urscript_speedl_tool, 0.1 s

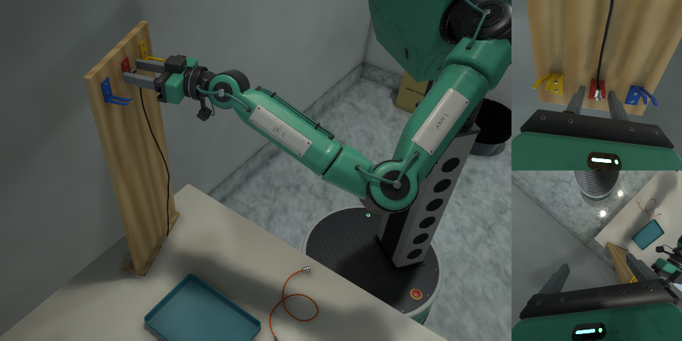R -85 439 1119, 0 100 0, 29 0 -96, 110. L -242 564 874, -95 1 30, -30 -1 -95, 44. Camera 1163, 1 70 72, 100 -2 0

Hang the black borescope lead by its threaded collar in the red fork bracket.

speedl(in_tool([0.000, 0.000, 0.000, 0.00, 0.00, 0.00]), a=5) # right
rq_move(0) # right
speedl(in_tool([-0.013, 0.003, -0.061, 0.00, 0.00, 0.00]), a=5) # left
rq_move(152) # left
